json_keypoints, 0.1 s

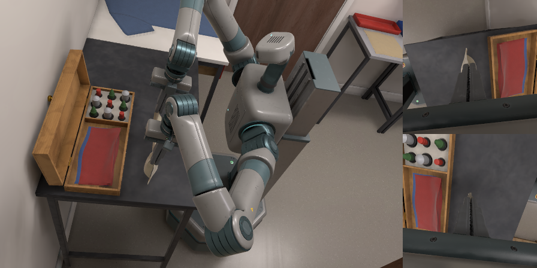R 442 105 181, 15 0 -99, -99 0 -15, 2. L 442 326 179, 15 0 -99, 99 0 15, 2. Base. Camera 510 915 1054, -19 -62 -76, -97 2 23
{"right": {"points": [424.0, 104.7, 299.5, 452.7, 104.6, 182.5, 430.7, 104.6, 179.2]}, "left": {"points": [424.3, 326.1, 298.2, 453.1, 326.0, 181.1, 431.0, 325.9, 177.8]}, "base": [0.0, 0.0, 0.000]}

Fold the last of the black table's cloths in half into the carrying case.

{"right": {"points": [436.1, 104.1, 300.9, 468.7, 103.8, 184.9, 447.3, 103.8, 180.9]}, "left": {"points": [436.2, 326.6, 300.3, 468.7, 326.2, 184.3, 447.5, 326.1, 180.3]}, "base": [0.1, 0.0, 0.000]}
